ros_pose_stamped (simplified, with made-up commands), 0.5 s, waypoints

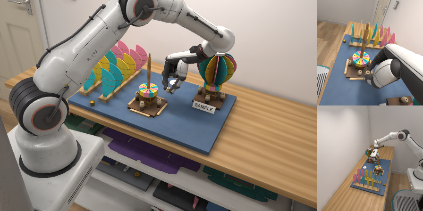R 568 -214 979, -29 18 -94, 53 85 0, 5, tips 21 47 176, 23 81 178, 9 64 89, -14 60 80, -31 59 72. Base. Camera -405 -441 1613, 78 21 -59, 30 -95 5
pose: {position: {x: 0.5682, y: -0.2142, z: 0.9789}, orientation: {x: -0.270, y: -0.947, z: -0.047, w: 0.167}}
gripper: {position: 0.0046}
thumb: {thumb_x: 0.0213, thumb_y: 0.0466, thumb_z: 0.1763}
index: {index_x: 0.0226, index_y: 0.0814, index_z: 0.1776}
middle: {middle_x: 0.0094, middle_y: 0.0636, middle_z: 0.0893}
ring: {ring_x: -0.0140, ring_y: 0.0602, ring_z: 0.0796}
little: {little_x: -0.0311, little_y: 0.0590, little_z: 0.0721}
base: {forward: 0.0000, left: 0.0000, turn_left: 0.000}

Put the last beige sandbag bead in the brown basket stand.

pose: {position: {x: 0.6257, y: -0.1468, z: 0.9475}, orientation: {x: -0.093, y: -0.970, z: -0.020, w: 0.225}}
gripper: {position: 0.0000}
thumb: {thumb_x: 0.0216, thumb_y: 0.0562, thumb_z: 0.1734}
index: {index_x: 0.0239, index_y: 0.0725, index_z: 0.1747}
middle: {middle_x: 0.0093, middle_y: 0.0629, middle_z: 0.0898}
ring: {ring_x: -0.0142, ring_y: 0.0605, ring_z: 0.0794}
little: {little_x: -0.0305, little_y: 0.0590, little_z: 0.0719}
base: {forward: -0.0001, left: -0.0002, turn_left: 0.000}
